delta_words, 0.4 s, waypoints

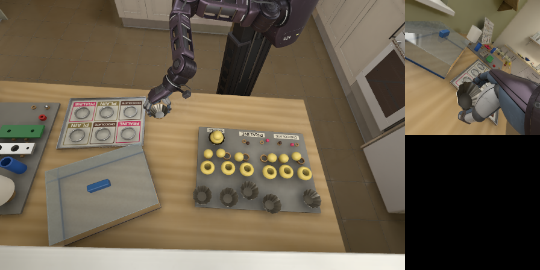R -117 642 447, -1 99 -15, -97 -5 -24, 54, tips 13 6 104, 20 73 105, 5 71 105, -8 35 48, -18 34 44. Base. Camera 770, 6 87 48, 100 -7 0

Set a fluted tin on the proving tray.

R left 131 down 17 away 75 cw 18 close 14t500508500i499495500m500496500r500500500l500500501 B500500500
